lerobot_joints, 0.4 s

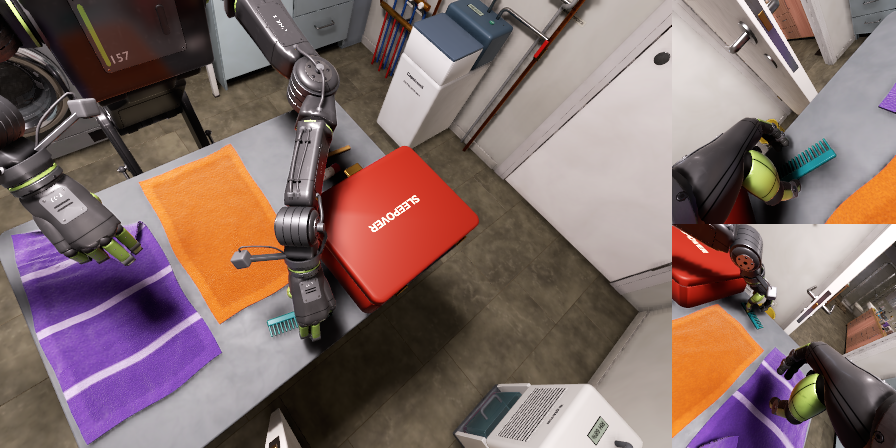R joints 86 66 -72 132 68 -80 56, 419 -212 196, 0 1 -100, 98 18 0, 34, tips 15 22 124, 24 72 125, 6 71 125, -10 40 66, -21 39 60. L joints 78 4 -87 48 59 -52 35, 671 -19 46, 0 0 -100, -95 30 0, 52, tips 14 -14 124, 23 -81 125, 6 -80 125, -10 -40 66, -21 -39 60. Torso joints 430. Base. Camera 754 -138 737, -26 39 -88, 62 77 16
{"right_j1.pos": 85.6, "right_j2.pos": 66.1, "right_j3.pos": -72.3, "right_j4.pos": 132.4, "right_j5.pos": 67.7, "right_j6.pos": -79.8, "right_j7.pos": 56.0, "right_grip.pos": 36, "right_thumb_x.pos": 14.9, "right_thumb_y.pos": 22.1, "right_thumb_z.pos": 124.5, "right_index_x.pos": 23.5, "right_index_y.pos": 71.6, "right_index_z.pos": 125.4, "right_middle_x.pos": 6.5, "right_middle_y.pos": 71.4, "right_middle_z.pos": 125.1, "right_ring_x.pos": -9.8, "right_ring_y.pos": 40.1, "right_ring_z.pos": 65.9, "right_little_x.pos": -21.4, "right_little_y.pos": 39.2, "right_little_z.pos": 59.5, "left_j1.pos": 78.5, "left_j2.pos": 3.8, "left_j3.pos": -86.9, "left_j4.pos": 48.4, "left_j5.pos": 59.2, "left_j6.pos": -51.7, "left_j7.pos": 35.4, "left_grip.pos": 54, "left_thumb_x.pos": 14.5, "left_thumb_y.pos": -13.5, "left_thumb_z.pos": 124.2, "left_index_x.pos": 23.3, "left_index_y.pos": -80.7, "left_index_z.pos": 125.1, "left_middle_x.pos": 5.8, "left_middle_y.pos": -80.3, "left_middle_z.pos": 125.3, "left_ring_x.pos": -9.8, "left_ring_y.pos": -40.0, "left_ring_z.pos": 66.2, "left_little_x.pos": -21.3, "left_little_y.pos": -39.2, "left_little_z.pos": 59.5, "t1.pos": 429.7, "forward.pos": 0.0, "left.pos": 0.0, "turn_left.pos": 0.0}

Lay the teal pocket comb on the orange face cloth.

{"right_j1.pos": 85.5, "right_j2.pos": 66.1, "right_j3.pos": -72.3, "right_j4.pos": 132.4, "right_j5.pos": 67.7, "right_j6.pos": -79.8, "right_j7.pos": 56.0, "right_grip.pos": 36, "right_thumb_x.pos": 14.9, "right_thumb_y.pos": 22.3, "right_thumb_z.pos": 124.7, "right_index_x.pos": 23.6, "right_index_y.pos": 71.1, "right_index_z.pos": 124.8, "right_middle_x.pos": 6.5, "right_middle_y.pos": 70.9, "right_middle_z.pos": 124.7, "right_ring_x.pos": -9.9, "right_ring_y.pos": 40.0, "right_ring_z.pos": 65.9, "right_little_x.pos": -20.7, "right_little_y.pos": 38.7, "right_little_z.pos": 59.6, "left_j1.pos": 77.8, "left_j2.pos": 4.2, "left_j3.pos": -87.1, "left_j4.pos": 48.9, "left_j5.pos": 58.5, "left_j6.pos": -51.2, "left_j7.pos": 36.0, "left_grip.pos": 54, "left_thumb_x.pos": 14.6, "left_thumb_y.pos": -13.2, "left_thumb_z.pos": 124.2, "left_index_x.pos": 23.2, "left_index_y.pos": -80.9, "left_index_z.pos": 125.1, "left_middle_x.pos": 5.8, "left_middle_y.pos": -80.4, "left_middle_z.pos": 125.3, "left_ring_x.pos": -9.9, "left_ring_y.pos": -40.0, "left_ring_z.pos": 66.3, "left_little_x.pos": -21.0, "left_little_y.pos": -39.2, "left_little_z.pos": 58.8, "t1.pos": 429.6, "forward.pos": 0.0, "left.pos": 0.0, "turn_left.pos": 0.0}
